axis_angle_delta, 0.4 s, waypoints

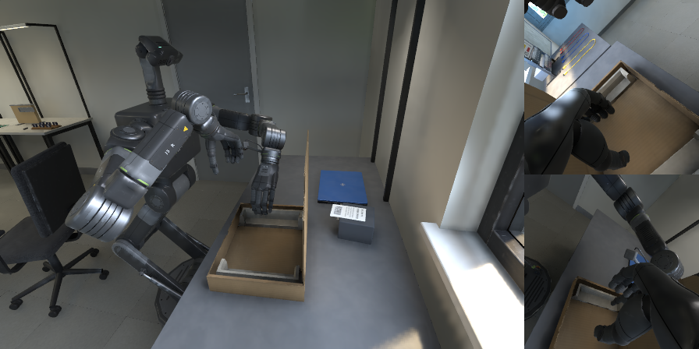R 328 -213 305, 1 0 -100, 19 98 1, 63, tips 15 8 125, 21 86 125, 4 86 126, -13 85 121, -28 88 109. L 432 -181 147, 0 0 -100, 13 99 0, 63, tips 15 -8 124, 21 -85 125, 4 -86 125, -12 -86 122, -27 -88 110. Base. Camera 627 -859 611, -24 86 -45, 97 23 -7

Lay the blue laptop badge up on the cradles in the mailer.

right position: 0.0 0.1 0.0; rotation: -0.09 1.00 -0.03 0.1; gripper: 6.3; thumb: 0.0 0.0 0.0; index: 0.0 0.0 0.0; middle: 0.0 0.0 0.0; ring: 0.0 0.0 0.0; little: 0.0 0.0 0.0
left position: 0.0 0.1 0.0; rotation: -0.39 0.84 0.39 0.1; gripper: 6.3; thumb: 0.0 0.0 0.0; index: 0.0 0.0 0.0; middle: 0.0 0.0 0.0; ring: 0.0 0.0 0.0; little: 0.0 0.0 0.0
base: 2.3 11.8 -8.9
